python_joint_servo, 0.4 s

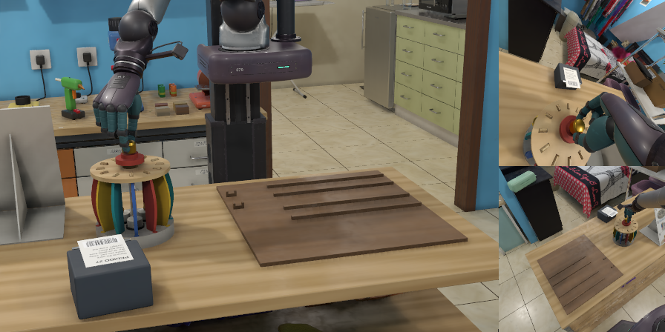R joints 36 50 3 77 4 16 -9, 620 -354 191, 0 0 -100, 87 -49 0, 11, tips 13 28 125, 21 62 126, 7 45 70, -10 41 62, -21 40 56. Torso joints 830. Base. Camera 1966 -395 561, -93 20 -30, 21 98 -3
arm.servo_j([0.632, 0.874, 0.052, 1.345, 0.062, 0.276, -0.153])
arm.gripper.move(0.011)
arm.move_thumb(0.013, 0.028, 0.125)
arm.move_index(0.021, 0.062, 0.126)
arm.move_middle(0.007, 0.045, 0.070)
arm.move_ring(-0.010, 0.041, 0.062)
arm.move_little(-0.021, 0.040, 0.056)
torso.move(0.830)
base.move(0.000, 0.000, 0.000)

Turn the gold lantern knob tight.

arm.servo_j([0.630, 0.874, 0.050, 1.344, 0.062, 0.279, -0.151])
arm.gripper.move(0.015)
arm.move_thumb(0.017, 0.023, 0.125)
arm.move_index(0.015, 0.067, 0.125)
arm.move_middle(0.007, 0.045, 0.069)
arm.move_little(-0.022, 0.040, 0.056)
